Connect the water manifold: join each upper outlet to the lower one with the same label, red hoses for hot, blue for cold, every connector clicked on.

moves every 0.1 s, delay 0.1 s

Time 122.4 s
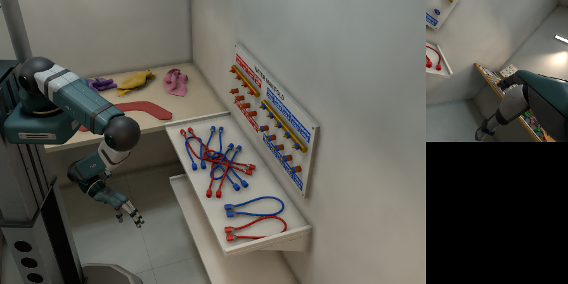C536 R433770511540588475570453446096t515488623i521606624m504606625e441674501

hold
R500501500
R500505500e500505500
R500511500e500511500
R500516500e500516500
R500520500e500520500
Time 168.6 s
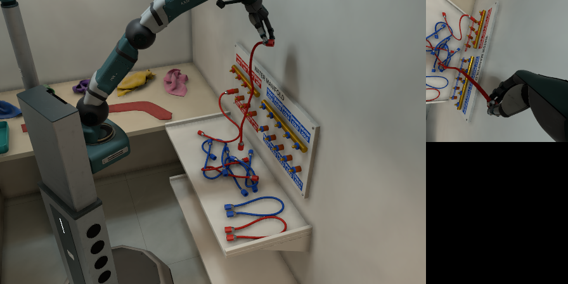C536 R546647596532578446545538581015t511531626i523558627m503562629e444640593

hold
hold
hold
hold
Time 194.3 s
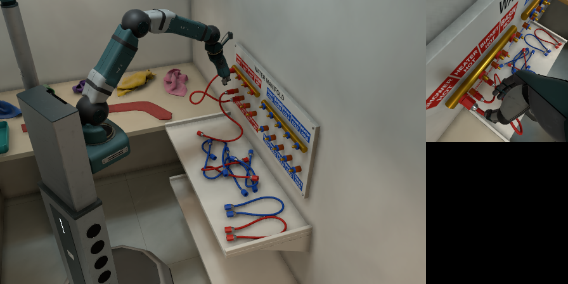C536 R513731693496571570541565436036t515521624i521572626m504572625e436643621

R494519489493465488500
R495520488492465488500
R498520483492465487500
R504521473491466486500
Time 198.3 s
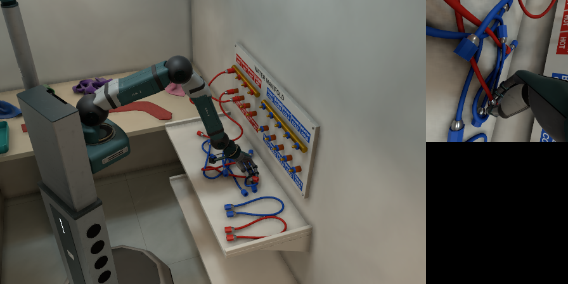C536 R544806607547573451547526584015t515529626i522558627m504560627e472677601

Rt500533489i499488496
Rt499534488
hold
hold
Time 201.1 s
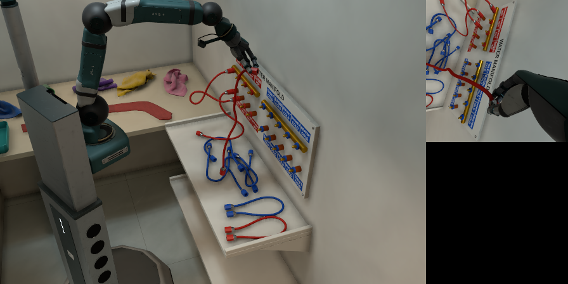C536 R535672599545573448547530583014t512532626i522559627m504562629e413626590

R497438494500501500500
R497446495
R497459496
R499477497
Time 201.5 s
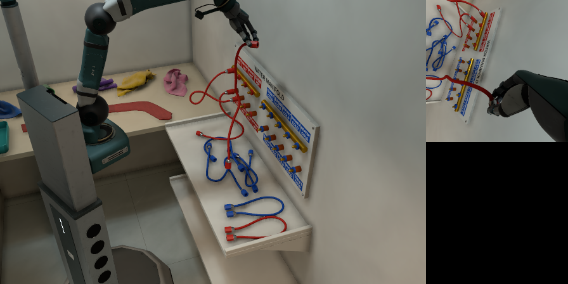C536 R533648598545573448548530582014t512532626i522559627m504562629e415627590

R500492498
hold
hold
hold
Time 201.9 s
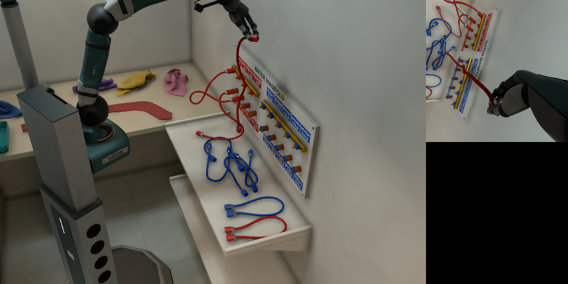C536 R533644597545573448548530582014t512532626i522559627m504562629e416627590

hold
hold
hold
hold
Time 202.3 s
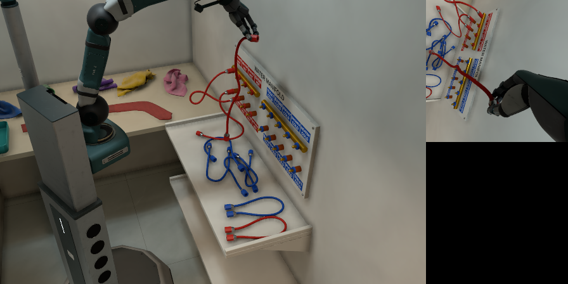C536 R533644597545573448548530582014t512532626i522559627m504562629e416627590

hold
hold
hold
hold
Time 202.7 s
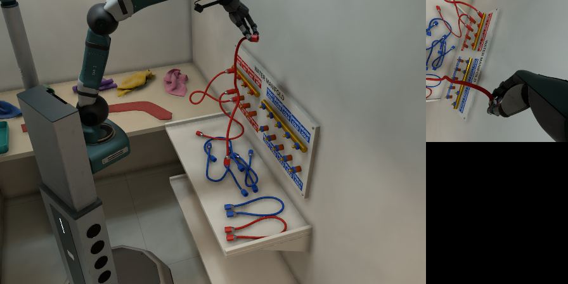C536 R533644597545573448548530582014t512532626i522559627m504562629e416627590

hold
hold
hold
hold
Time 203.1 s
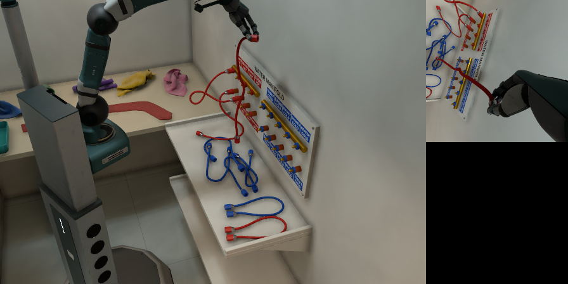C536 R533644597545573448548530582014t512532626i522559627m504562629e416627590

hold
hold
hold
hold
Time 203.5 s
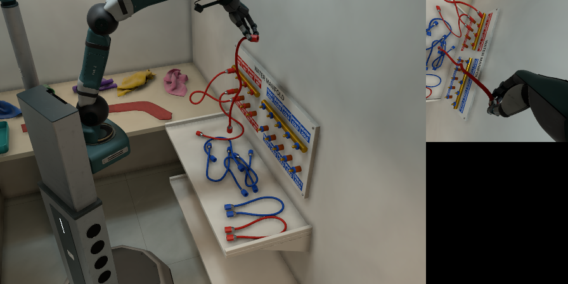C536 R533644597545573448548530582014t512532626i522559627m504562629e416627590

hold
hold
hold
hold
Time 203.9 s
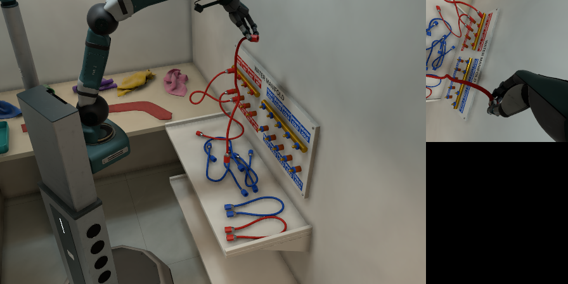C536 R533644597545573448548530582014t512532626i522559627m504562629e416627590

hold
hold
hold
hold
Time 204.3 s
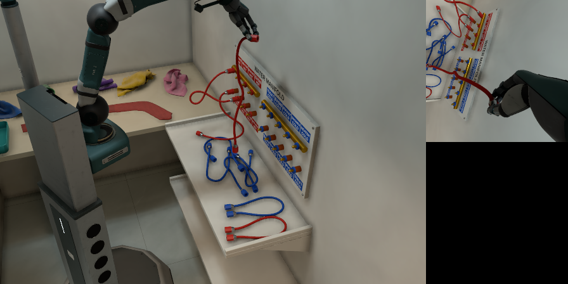C536 R533644597545573448548530582014t512532626i522559627m504562629e416627590

hold
hold
hold
hold
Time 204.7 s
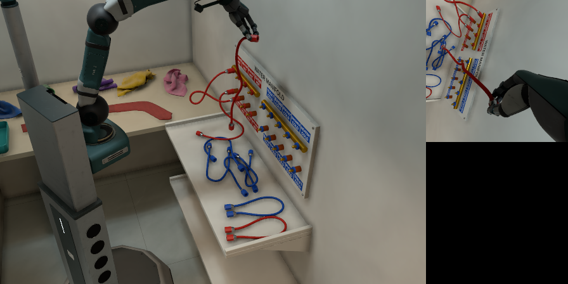C536 R533644597545573448548530582014t512532626i522559627m504562629e416627590

hold
hold
hold
hold
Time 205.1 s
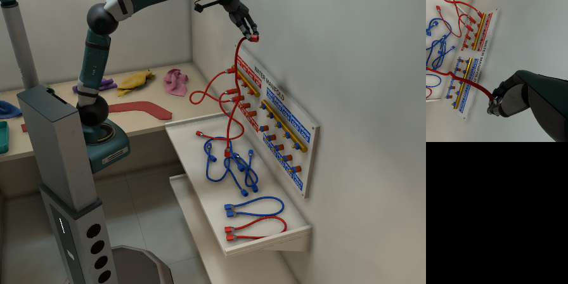C536 R533644597545573448548530582014t512532626i522559627m504562629e416627590

hold
hold
hold
hold
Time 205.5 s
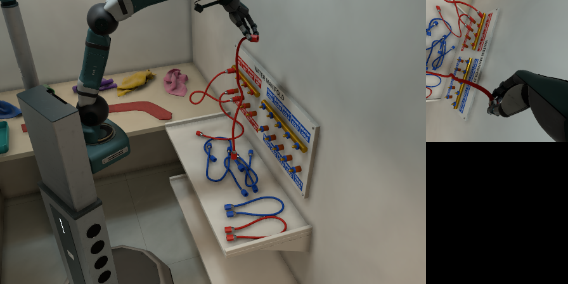C536 R533644597545573448548530582014t512532626i522559627m504562629e416627590

hold
hold
hold
hold
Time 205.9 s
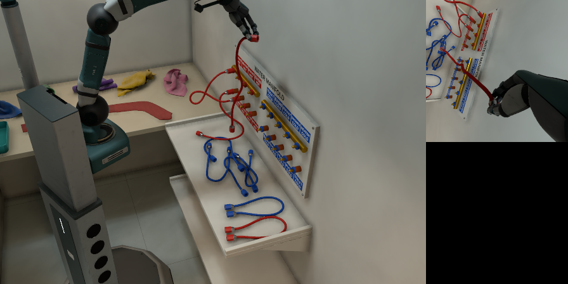C536 R533644597545573448548530582014t512532626i522559627m504562629e416627590

hold
hold
hold
hold
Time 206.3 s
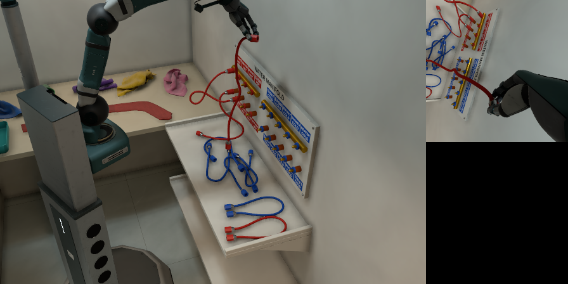C536 R533644597545573448548530582014t512532626i522559627m504562629e416627590

hold
hold
hold
hold
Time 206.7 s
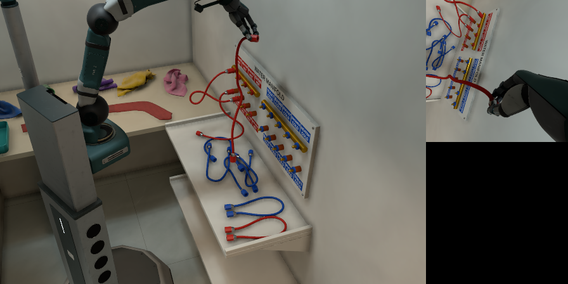C536 R533644597545573448548530582014t512532626i522559627m504562629e416627590

hold
hold
hold
hold
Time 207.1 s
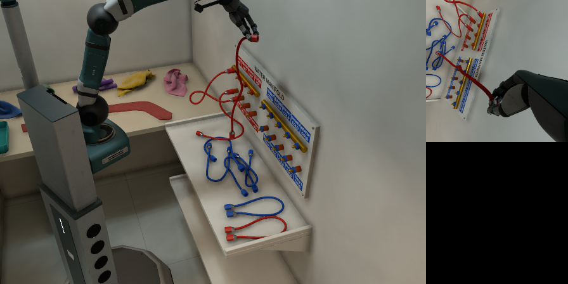C536 R533644597545573448548530582014t512532626i522559627m504562629e416627590

hold
hold
hold
hold
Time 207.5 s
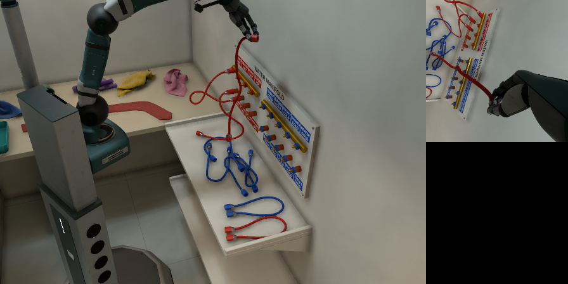C536 R533644597545573448548530582014t512532626i522559627m504562629e416627590

hold
hold
hold
hold
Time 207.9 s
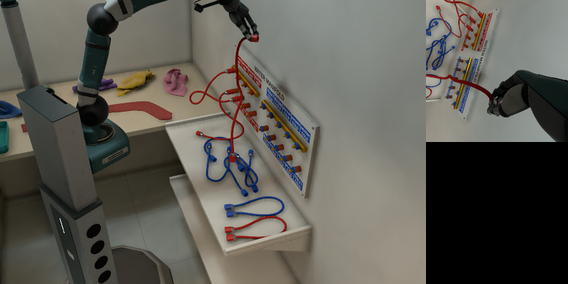C536 R533644597545573448548530582014t512532626i522559627m504562629e416627590

hold
hold
hold
hold
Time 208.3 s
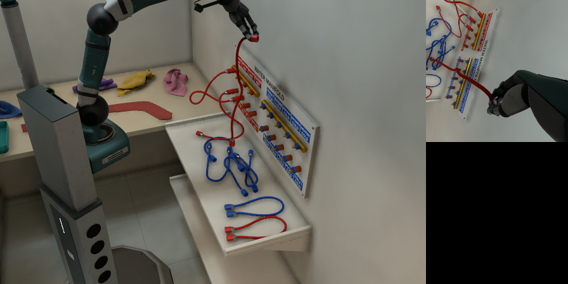C536 R533644597545573448548530582014t512532626i522559627m504562629e416627590

hold
hold
hold
hold
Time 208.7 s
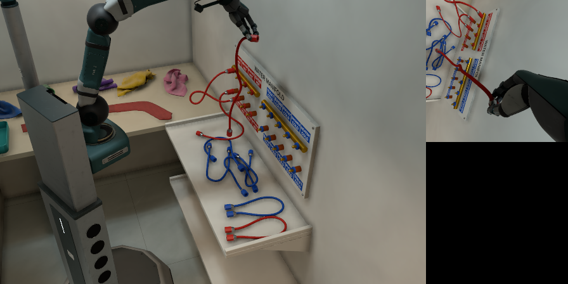C536 R533644597545573448548530582014t512532626i522559627m504562629e416627590

hold
hold
hold
R500500501
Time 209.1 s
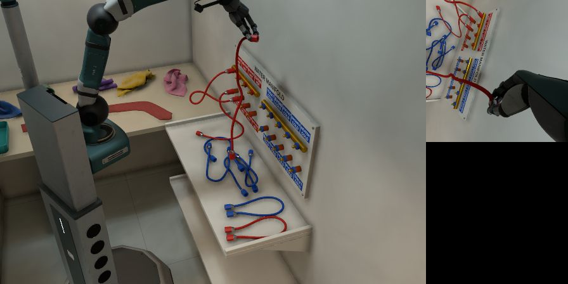C536 R533644597545573448548530582014t512532626i522559627m504562629e416627590

R499503510500498501500
R498508522499495501500
R496513536498491501500
R494517547498488501500
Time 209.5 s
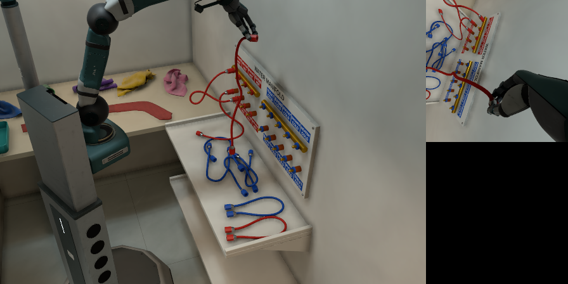C536 R533647603547573449544531584014t512532626i522559627m504562629e416627591

R493519555498486502500
R493521559498486502500
R493522560498486502500
R493521560498485501500
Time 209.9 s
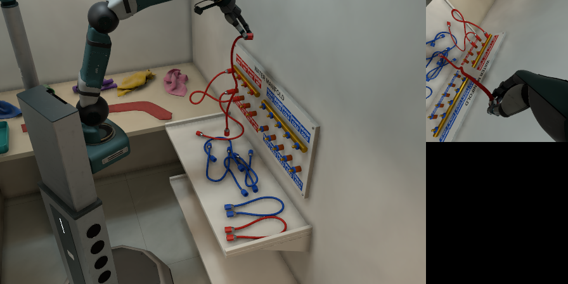C536 R530655625554572457526535590014t512532626i522559627m504562629e416627594

R492520560498485501500
R492521561498486501500
R493521561498487501500
R493522561498487501500
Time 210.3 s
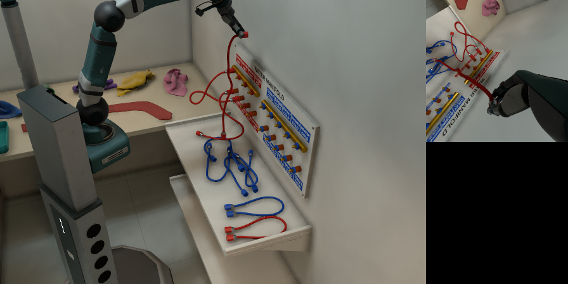C536 R528664650561571466507539592014t512532626i522559627m504562629e419629600

R492522560498487501500
R492521560497487501500
R492521560498488501500
R492521560498488500500
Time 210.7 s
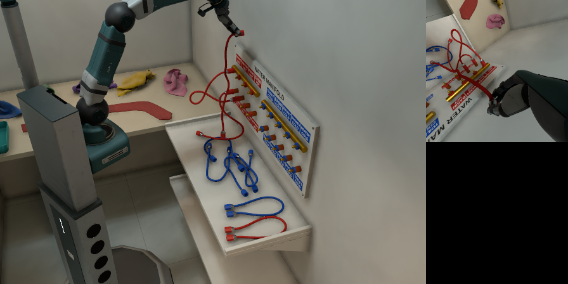C536 R525673675565571474489542590014t512532626i522559627m504562629e426633610

R492521559498488500500
R492521559498489500500
R493521559498489500500
R493521558497489500500
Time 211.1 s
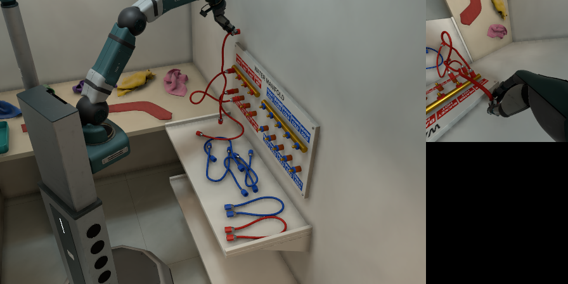C536 R523682699569571483475545585014t512532626i522559627m504562629e433642623

R492523557497490500500
R490526552498491500500
R486531530498492500500
R480535506498494500500
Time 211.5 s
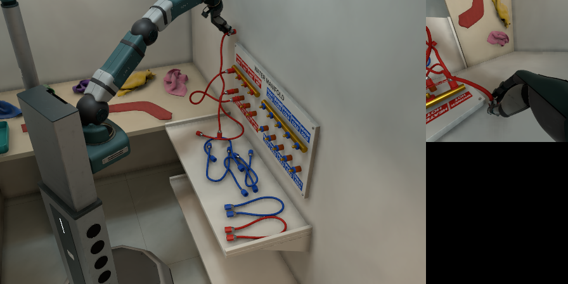C536 R519692722570571490463549579014t512532626i522559627m504562629e439658639

R475535482498496500500
R474536466
R481536458497499500500
R492535454494498501500
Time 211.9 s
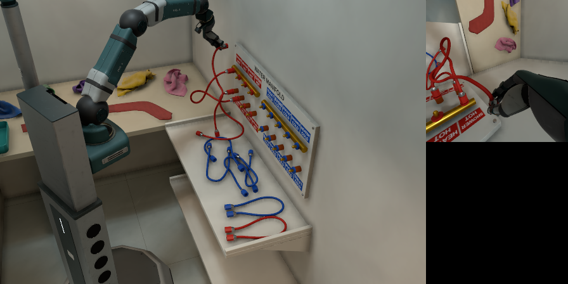C536 R510708713571570491459551576014t512532626i522559627m504563629e432647632

R512529457490495501500
R535520464487492501500
R539516462490490497500
R527519454496488489500
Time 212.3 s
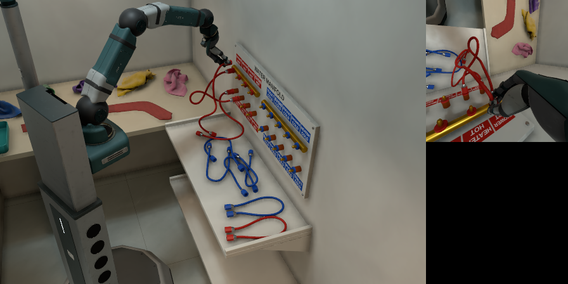C536 R518718696572568488453561564014t512532626i522559627m504563629e433644626

R505523448502490484500
R488530449506495484500
R482541459506503491500
R483550470505510501500
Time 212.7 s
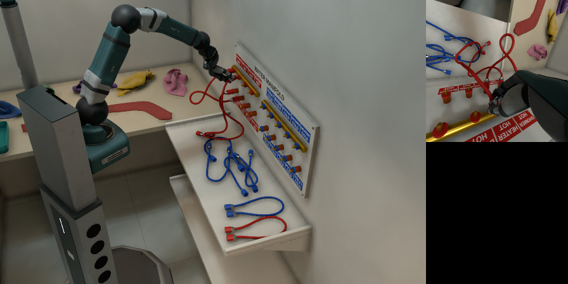C536 R519729677585552498460568562014t512532626i522559627m504563629e429637616

R488554481503515511500
R493556488502519516500
R503547496501518515500
R515532502500514510500
